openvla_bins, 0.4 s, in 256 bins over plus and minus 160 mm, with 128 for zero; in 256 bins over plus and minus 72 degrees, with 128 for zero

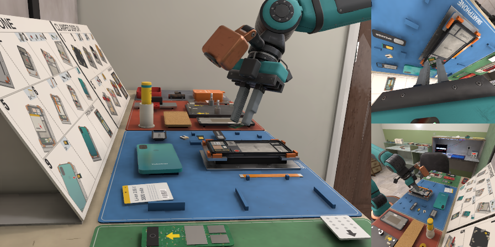R 115 -12 668, -36 93 -10, 73 22 -64, 17. Camera 240, 3 -96 -26

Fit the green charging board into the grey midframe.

169 137 112 129 73 113 31
